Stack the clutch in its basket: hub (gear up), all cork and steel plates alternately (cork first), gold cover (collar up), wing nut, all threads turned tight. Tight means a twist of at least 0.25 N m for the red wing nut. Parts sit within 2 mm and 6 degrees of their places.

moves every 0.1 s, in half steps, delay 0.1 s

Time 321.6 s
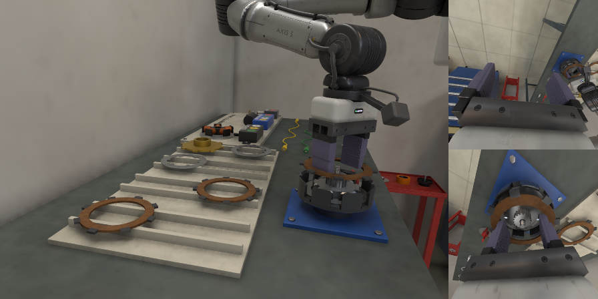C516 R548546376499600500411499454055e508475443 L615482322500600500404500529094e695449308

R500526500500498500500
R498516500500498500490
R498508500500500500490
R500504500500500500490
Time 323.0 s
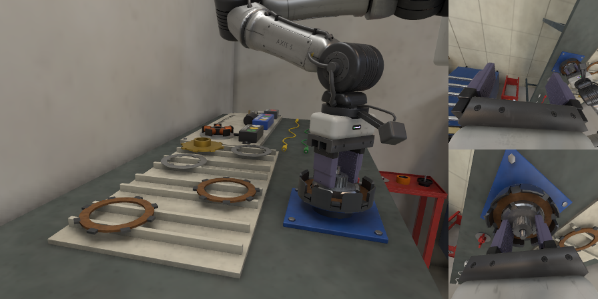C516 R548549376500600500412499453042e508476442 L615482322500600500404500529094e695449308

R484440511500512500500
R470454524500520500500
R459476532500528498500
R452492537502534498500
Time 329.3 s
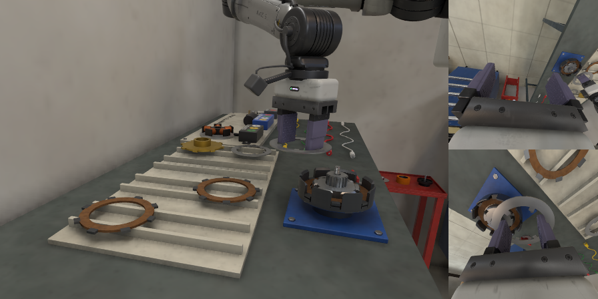C516 R537537384500600500436500577049e511463459 L615482322500600500404500529094e695449308

R559514457500490500500
R536518473e496526454
R514512489500498500500e496506480
R504504497
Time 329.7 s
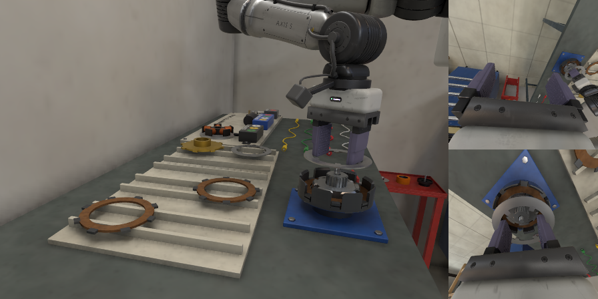C516 R548540376500600500432500573049e508473445 L616482322500600500404500529094e695449308

hold
hold
hold
R500516498
R500532498
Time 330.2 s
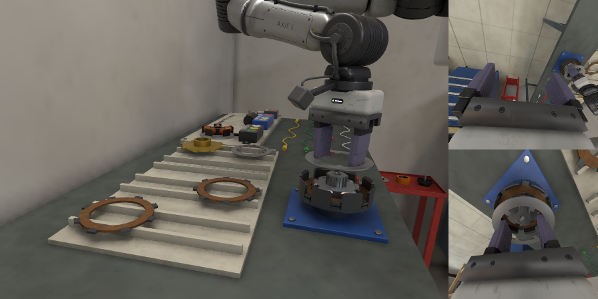C516 R548541376500600500432500573049e508473444 L615482322500600500404500529094e695449308

R502538500
R502536500
R500526500
R500516500500500500490
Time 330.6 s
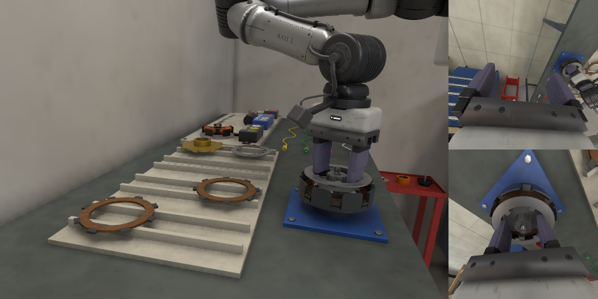C516 R548548376500600500432500573049e508476442 L616482322500600500404500529094e695449308

R500508500500500500490
R500504500500500500490
hold
hold
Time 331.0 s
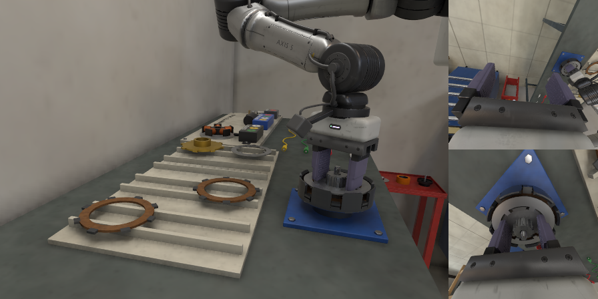C516 R548550376500600500432500573049e508477441 L615482322500600500404500529094e695449308

hold
R500500500500500500503
hold
hold
R500482500
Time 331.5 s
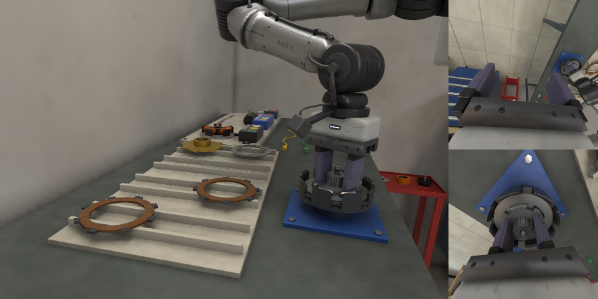C516 R548550376500600500432500573039e508477441 L615482322500600500404500529094e695449308

R498462500
R489444498498496500500
R475440496500490500500
R448456491500480500500
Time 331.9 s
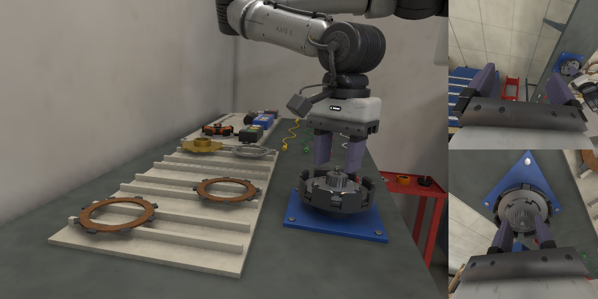C516 R547541375500600500430500571042e508474443 L615482322500600500404500529094e695449308

R422478486500472500500
R408496484500466500500
R401506483500464500500
R401508483500462500500
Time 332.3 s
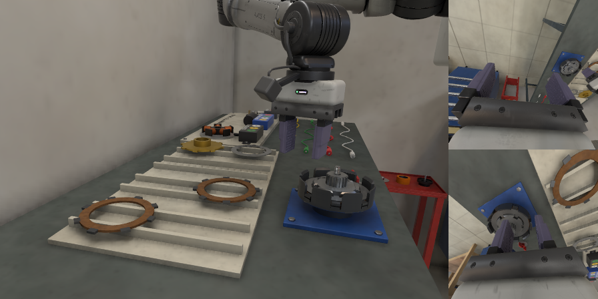C516 R530537373500600500416500555042e509469448 L615482322500600500404500529094e695449308

R401508483500462500500
R403510483500462500500
R403510483500464502500
R403508481500462502500
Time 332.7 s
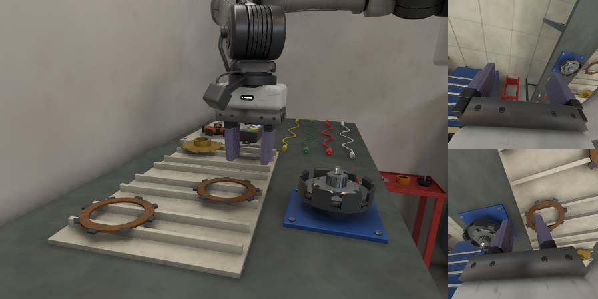C516 R509539369501600500404501530042e508469448 L615482322500600500404500529094e695449308

R403508483500462500500
R401508483498462500500
R401510483498464502500e497512462
R403510481500464502500
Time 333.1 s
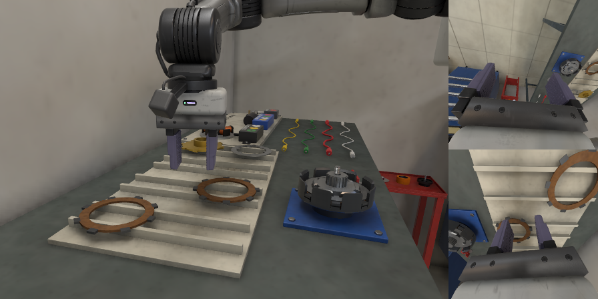C516 R485542365501600500400501499042e508473440 L615482322500600500404500529094e695449308

R405512481500464502500
R410522484500464502500
R420532486500468502500
R447538489500480502500
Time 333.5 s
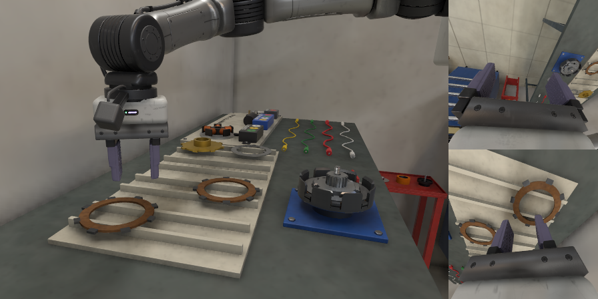C516 R467545362501600500403501476042e508477431 L615482322500600500404500529094e695449308

R475538494500490502500
R491524497
hold
R500500498
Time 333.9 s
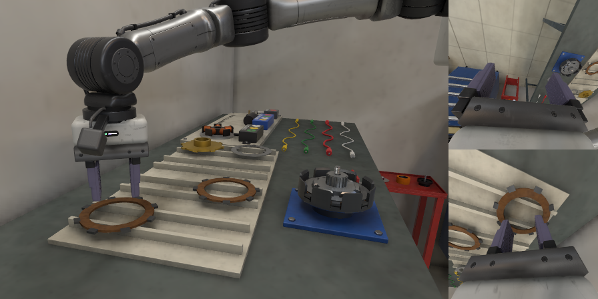C516 R462551361500600500405500469042e509482423 L616482322500600500404500529094e695449308

R500500500
R500504500
R500516500
R500530500
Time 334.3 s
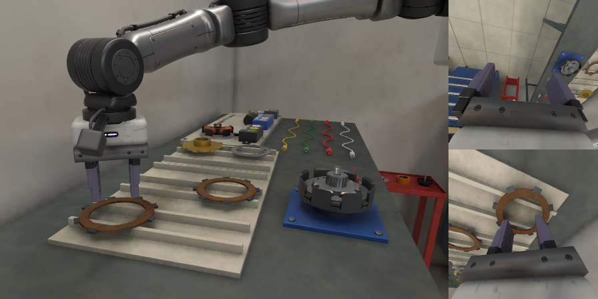C516 R462552361500600500405500469042e509482423 L615482322500600500404500529094e695449308

R500536500
R502534500
R500520500
R500508500500498500517
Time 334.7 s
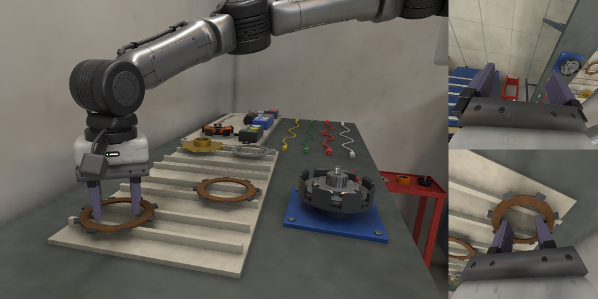C516 R462559361500600500405500469042e510485421 L616482322500600500404500529094e695449308

hold
R500502500
hold
hold
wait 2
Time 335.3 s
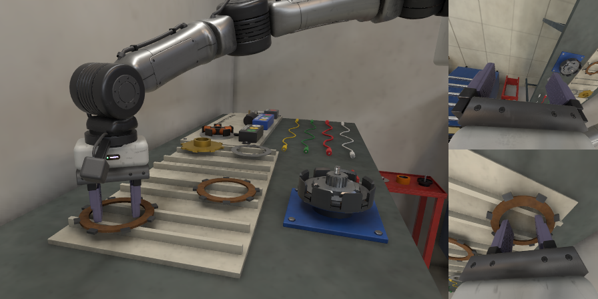C516 R462559361500600500405500469042e511486420 L615482322500600500404500529094e695449308

R500502500
hold
hold
hold
R502482500
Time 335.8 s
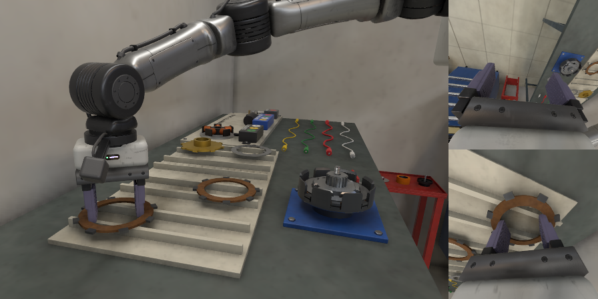C516 R461559361500600500405500468054e511486420 L615482322500600500404500529094e695449308

R502460502
R504430501
R517412503e487452539
R548418509
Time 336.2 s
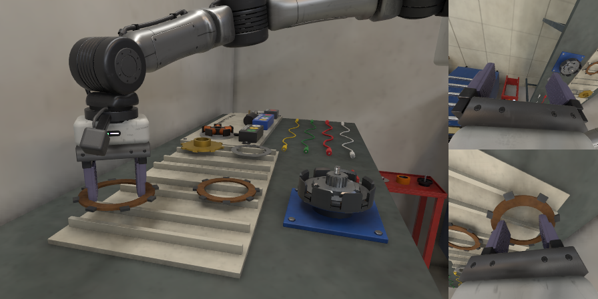C516 R463548361500600500405500468055e509482424 L615482322500600500404500529094e695449308

R580442516
R601468518
R609490519
R611498518
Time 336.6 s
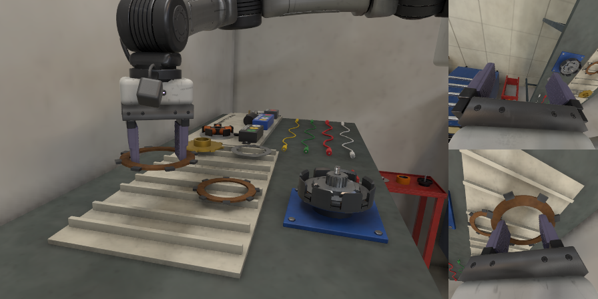C516 R480537364499600500405499468055e508473437 L615482322500600500404500529094e695449308

R613500520
R613502520
R613502518
R611502518
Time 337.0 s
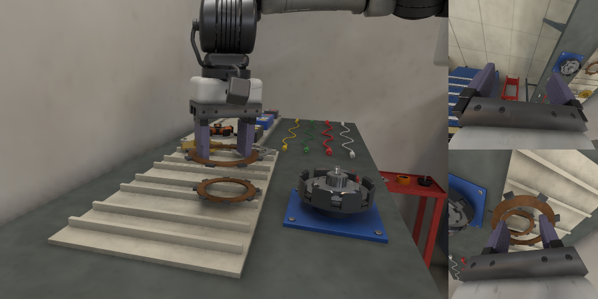C516 R507537369499600500405499469055e508469448 L615482322500600500404500529094e695449308

R611502518
R613502520
R613502520
R609504519500498498500
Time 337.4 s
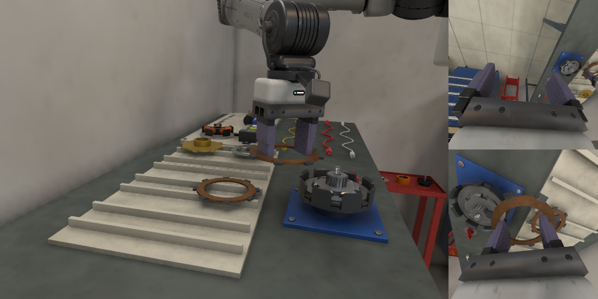C516 R528537373499600500405499469055e509469449 L615482322500600500404500529094e695449308

R601508516
R575514511
R546518508
R521514504
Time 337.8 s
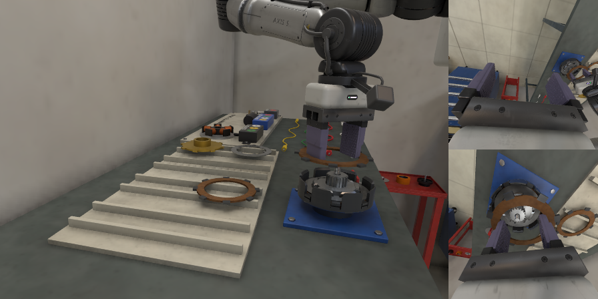C516 R547539376500600500405499468055e508472445 L616482322500600500404500529094e695449308

hold
hold
hold
R500516500500498500500
R500532500500496500500
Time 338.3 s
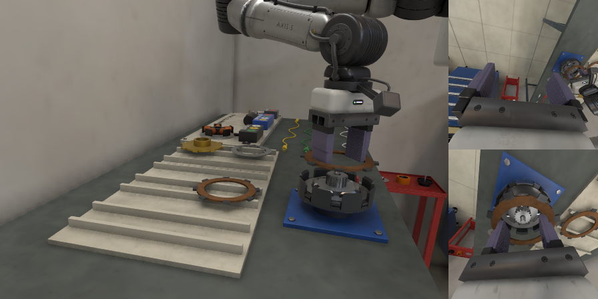C516 R548541376500600500405500468055e508473444 L615482322500600500404500529094e695449308

R502538500
R500536498e500508488
R500526500
R500514500500500500490
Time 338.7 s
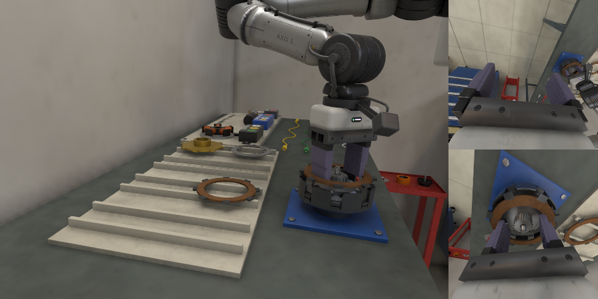C516 R548548376500600500406500466055e508476442 L616482322500600500404500529094e695449308

R500508500500500500490
R500504500500500500490
R500502500500500500492
hold
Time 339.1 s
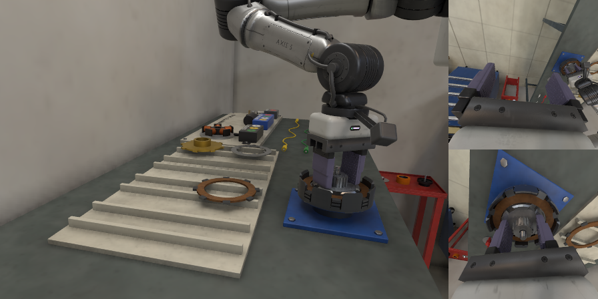C516 R548550376500600500406500466045e508476441 L615482322500600500404500529094e695449308

hold
hold
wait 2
R500482500
R500460500
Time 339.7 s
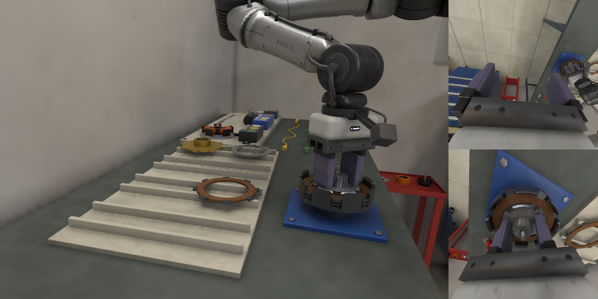C516 R548551376500600500406500466042e508476441 L615482322500600500404500529094e695449308

R500436500
R500424500
R500432500
R500452500
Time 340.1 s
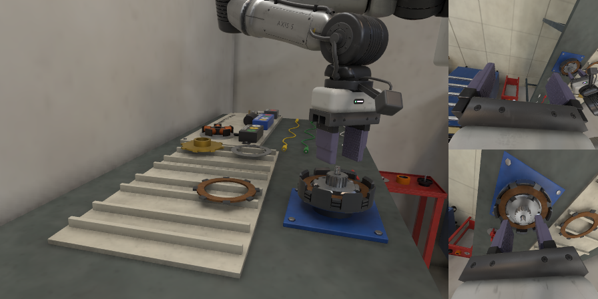C516 R548538376500600500406500466042e508472444 L615482322500600500404500529094e695449308

R500476500
R500492500
hold
hold
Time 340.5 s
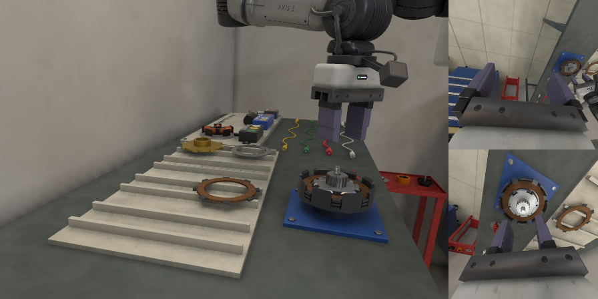C516 R548531376500600500406500466042e508470445 L615482322500600500404500529094e695449308

B500501499
B500506491
B500516477
B500528460
B499538446
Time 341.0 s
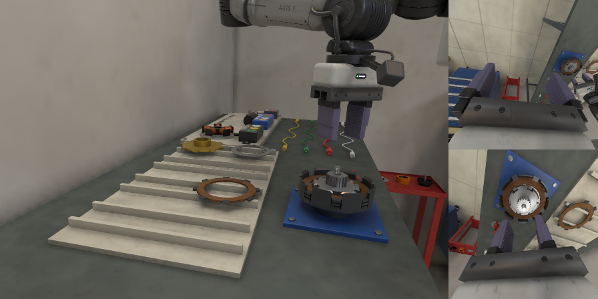C516 R549531379500600500405500469042e512470449 L614482323500600500405500532094e694449306

B497545436
B495548432
B492548431
B490544436
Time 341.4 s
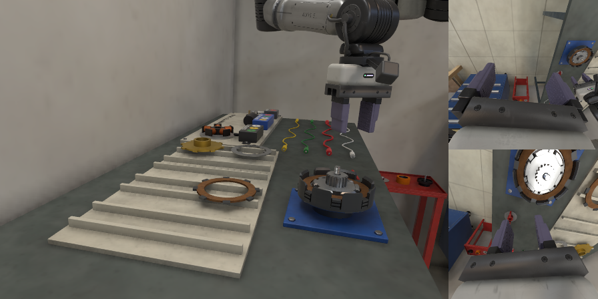C516 R563532397500600500401500489042e544470477 L615482329500600500414500551094e688449295

B490537445
B492528458
B494517474
hold
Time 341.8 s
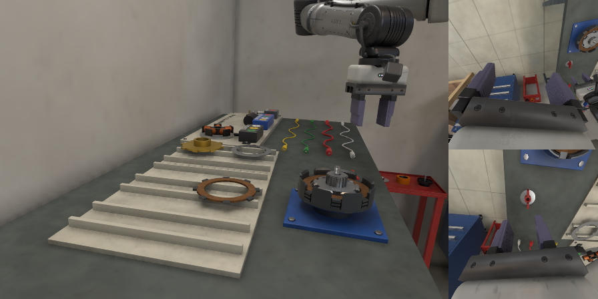C516 R575532410500600500400500503042e563470489 L618482335500600500422500563094e685449292

hold
hold
hold
hold
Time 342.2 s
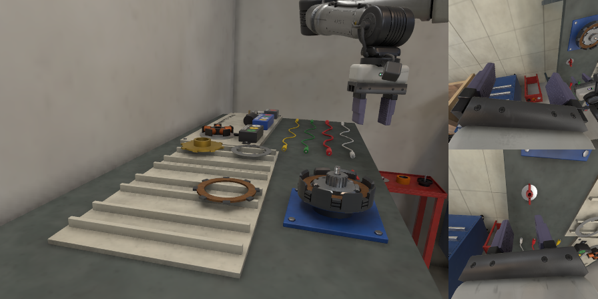C516 R576531411500600500400500505042e566470491 L617482336500600500423500564094e685449292

hold
hold
hold
hold
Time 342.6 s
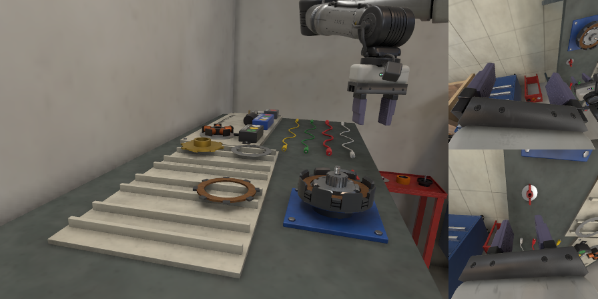C516 R576532411500600500400500505042e566470491 L617482336500600500423500564094e685449292

R498500502
R486502511500494500500
R469506522500488500500
R450512538500480500500
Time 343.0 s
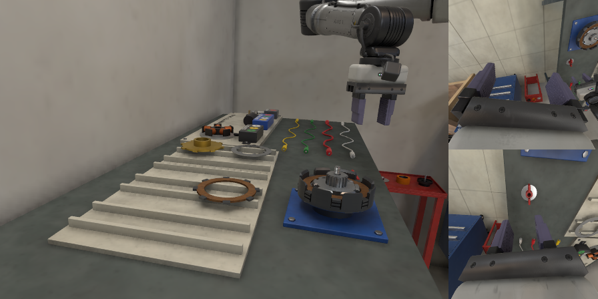C516 R575532412500600500400500503042e567470492 L617482336500600500423500564094e685449292

R432516551500472500500
R422516561500468500500
R418516564500468500500
R416518564500466500500
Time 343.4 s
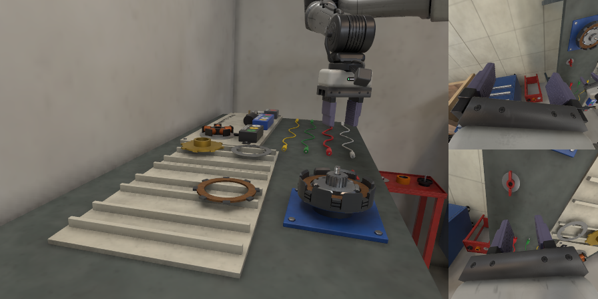C516 R562535422500600500401500485042e572465500 L617482336500600500423500564094e685449292

R418518562500466502500
R418518562500466502500
R416518562500466500500
R416518562500466500500
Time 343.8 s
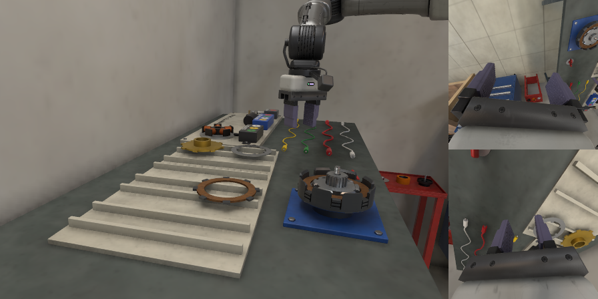C516 R544539436500600500408500461042e575461504 L617482336500600500423500564094e685449292

R420520561500466502500
R427530556500468502500
R436538548500472502500
R457542530500482500500
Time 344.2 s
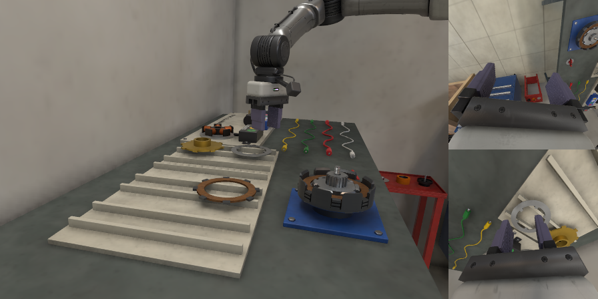C516 R524545450500600500422500437042e574462503 L617482336500600500423500564094e685449292

R480538514500492500500
R494522503
R500508500
hold
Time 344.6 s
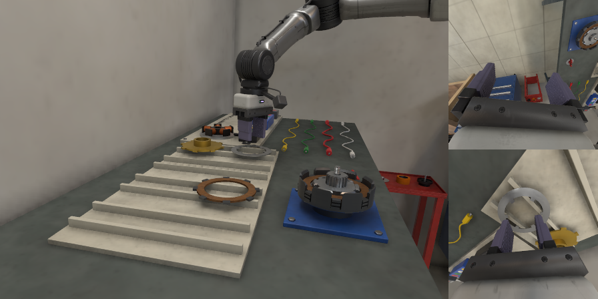C516 R520551453500600500426500433042e573464501 L617482336500600500423500564094e685449292

hold
R500504498500504500500
R500510498500508500500
R500520498500512500500
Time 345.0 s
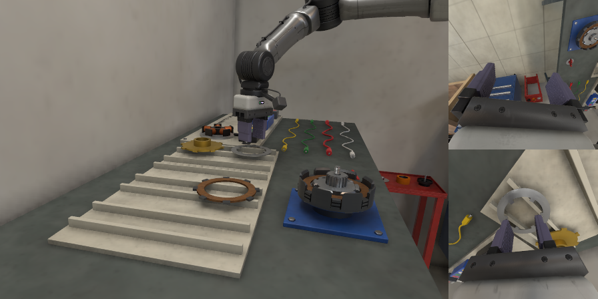C516 R520552453500600500424500434042e573465501 L617482336500600500423500564094e685449292

R500528498500514500500
R500532498
R502528498
R500516500
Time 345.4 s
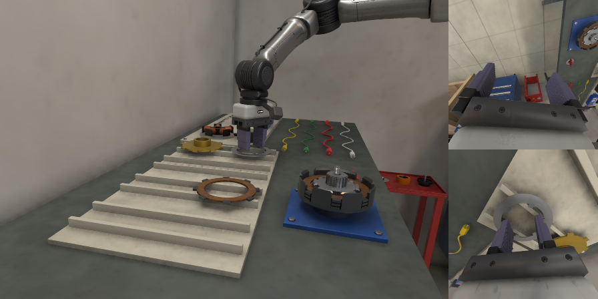C516 R520558453500600500420500440042e571467499 L617482336500600500423500564094e685449292

R500506502500500500512
R500502500
R500502500
hold
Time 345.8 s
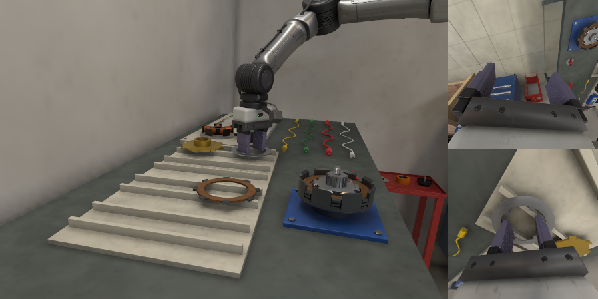C516 R520559453500600500420500440045e571468499 L617482336500600500423500564094e685449292

hold
hold
R502486500
R502464500
R501434496500502500500
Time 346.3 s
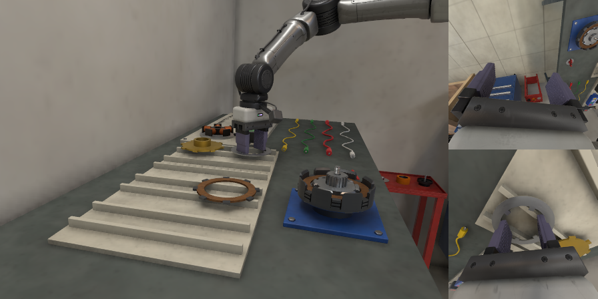C516 R520558453500600500420500440049e571467499 L617482336500600500423500564094e685449292

R504414487
R513418461500506500500
R524438433500510500500
R533464411500514500500
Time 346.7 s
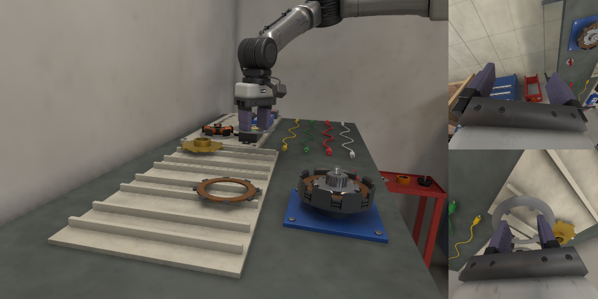C516 R522542449500600500419500442049e574462502 L617482336500600500423500564094e685449292

R535484402500514500500
R537496400500514500500
R537500400500516500500
R536500398500516500500e468532447
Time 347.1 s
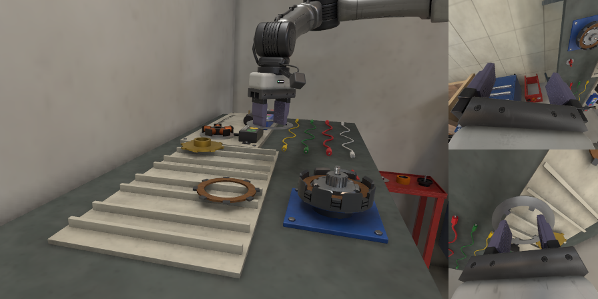C516 R529537429500600500413500451049e569467496 L617482336500600500423500564094e685449292

R536500398500514498500e466526437
R536500398498514498500
R537500400500516500500
R539500401500516500500
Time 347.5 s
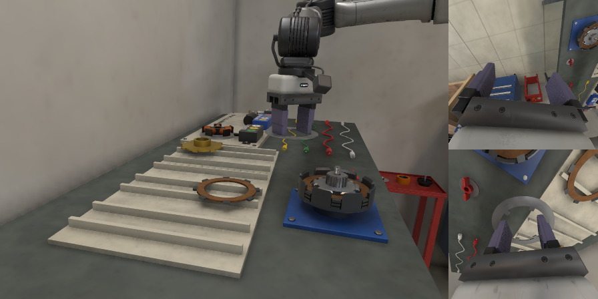C516 R537537407500600500408500461049e562474483 L617482336500600500423500564094e685449292

R537500400498514500500
R533504404500514500500
R533508413500514500500
R525514435500510500500
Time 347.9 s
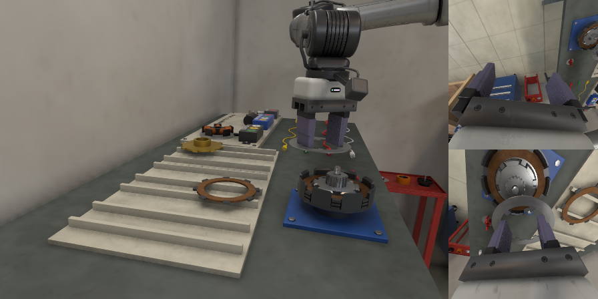C516 R545538386500600500404500472049e557480466 L617482336500600500423500564094e685449292

R515518461500506500500
R507512484
R502504498
hold
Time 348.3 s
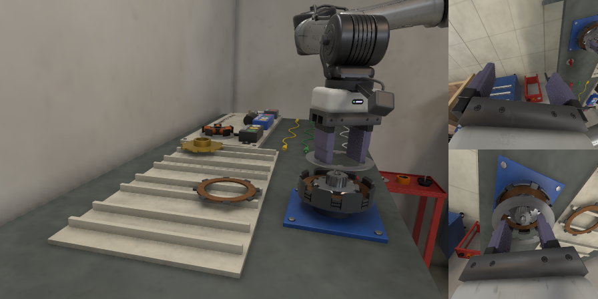C516 R549540376500600500403500477049e556484456 L617482336500600500423500564094e685449292

hold
hold
R500516500
R500532500
R502540502
